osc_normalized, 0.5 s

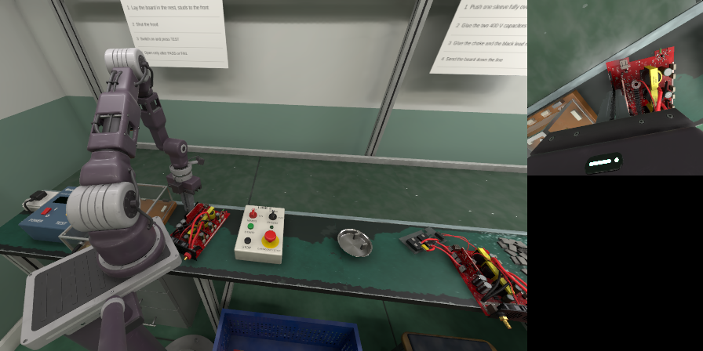R 296 237 805, -7 -3 -100, 47 -88 -1, 6. Camera 164 -392 1400, 49 62 -61, 79 -62 0

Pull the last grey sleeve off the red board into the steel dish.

[0.005, -0.001, 0.008, -0.029, 0.049, 0.005, 1.00]
